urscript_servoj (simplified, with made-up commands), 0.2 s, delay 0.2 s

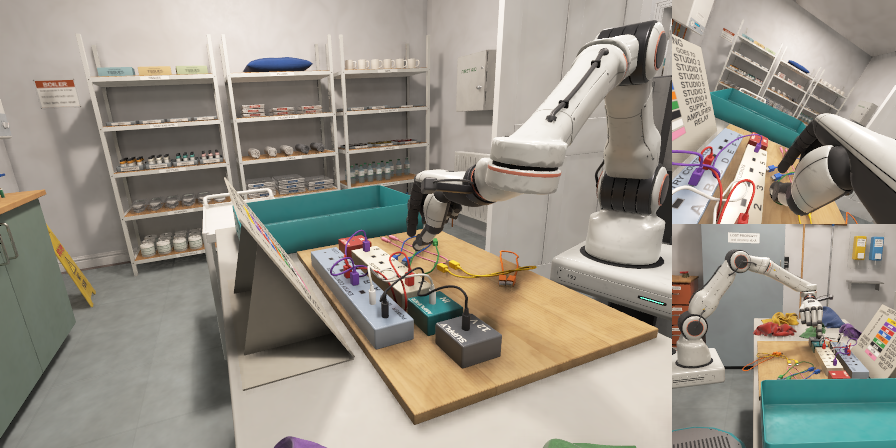R joints -5 31 86 -96 119 94, 614 -178 145, -3 -46 -89, -41 -80 44, 5, tips 21 47 177, 22 86 178, 9 61 105, -14 57 94, -30 56 84. Torso joints 390. Base. Camera 1134 312 388, -53 -80 -29, -82 57 -6
servoj([-0.0920, 0.5384, 1.4949, -1.6833, 2.0814, 1.6450])
rq_move(245)
set_thumb([0.021, 0.047, 0.177])
set_index([0.022, 0.086, 0.178])
set_middle([0.009, 0.061, 0.105])
set_ring([-0.014, 0.057, 0.094])
set_little([-0.030, 0.056, 0.084])
set_torso([0.390])
set_base([0.000, 0.000, 0.0000])

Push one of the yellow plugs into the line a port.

servoj([-0.0467, 0.5900, 1.4175, -1.6454, 2.3225, 1.8941])
set_thumb([0.022, 0.047, 0.177])
set_middle([0.009, 0.061, 0.106])
set_little([-0.030, 0.055, 0.084])
set_base([0.000, 0.000, -0.0002])
